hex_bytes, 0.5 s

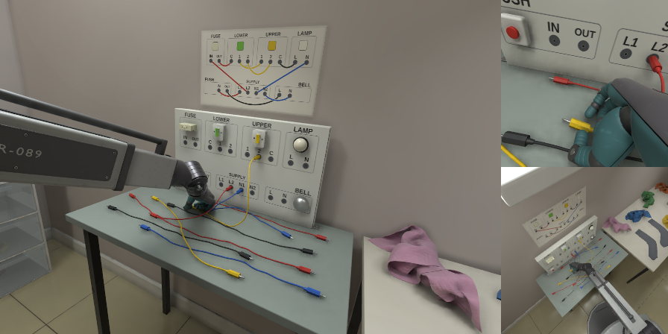R -178 408 767, -43 88 22, 58 8 81, 7, tips 17 30 104, 18 66 105, 6 36 86, -8 32 79, -18 32 71. Base. Camera 1191, 2 29 96, 100 -8 0

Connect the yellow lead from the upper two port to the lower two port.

7D3809888800800800FFF8018388028047C87F4800800800800800800800800800800800800
